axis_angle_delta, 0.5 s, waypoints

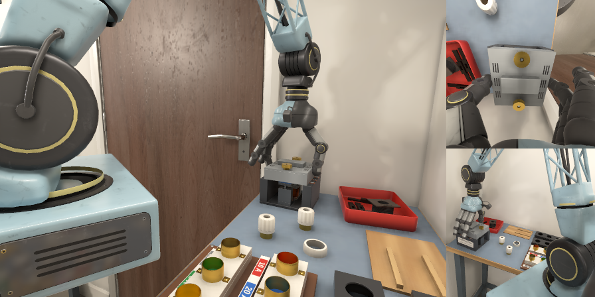R 609 65 106, -1 2 -100, -45 89 2, 107, tips 0 -67 176, 30 107 170, 0 63 178, -30 100 174. Camera 89 -397 264, 53 83 -17, 84 -54 0

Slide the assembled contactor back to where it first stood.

position: 2.5 1.6 0.1; rotation: -0.01 0.03 1.00 4.2; gripper: 9.2; thumb: 0.0 1.5 0.0; index: 0.0 -0.9 0.5; middle: 0.0 -2.3 -0.1; ring: 0.0 -0.1 0.0
